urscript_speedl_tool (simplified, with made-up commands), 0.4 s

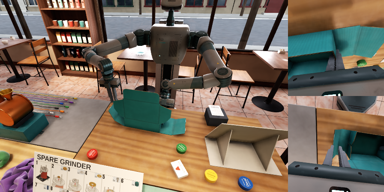R -213 613 860, 9 100 -2, 96 -9 -26, 19. L 112 728 765, -14 84 -52, 96 0 -26, 2. Base. Camera 756, 0 56 83, 100 1 0

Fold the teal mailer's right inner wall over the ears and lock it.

right: speedl(in_tool([-0.001, -0.110, 0.116, -0.13, 0.01, 0.00]), a=5)
right: rq_move(254)
left: speedl(in_tool([0.000, 0.000, 0.000, 0.00, 0.00, 0.00]), a=5)
left: rq_move(255)
set_base([0.000, 0.000, 0.000])
